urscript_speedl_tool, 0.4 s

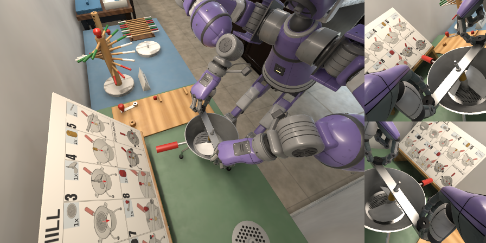R 78 490 398, 1 100 0, -78 1 -62, 18, tips 10 30 124, 25 62 124, 7 63 125, -10 43 56. L 133 489 188, 0 100 1, 100 0 -7, 18, tips 19 -29 124, 24 -62 125, 6 -61 125, -10 -43 56. Base. Camera 1448, 0 83 56, 100 0 0

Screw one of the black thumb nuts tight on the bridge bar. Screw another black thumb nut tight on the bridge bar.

speedl(in_tool([-0.001, 0.001, -0.001, -0.02, 0.00, 0.15]), a=5) # right
rq_move(248) # right
set_thumb([0.005, 0.000, -0.003]) # right
set_index([0.000, 0.000, 0.000]) # right
set_middle([-0.001, -0.005, -0.002]) # right
set_ring([0.000, 0.000, 0.000]) # right
speedl(in_tool([0.000, 0.000, 0.000, 0.00, 0.00, 0.00]), a=5) # left
rq_move(247) # left
set_thumb([-0.003, 0.000, 0.000]) # left
set_index([0.000, 0.000, 0.000]) # left
set_middle([0.000, 0.000, 0.000]) # left
set_ring([0.000, 0.000, 0.000]) # left
set_base([0.000, 0.000, 0.000])
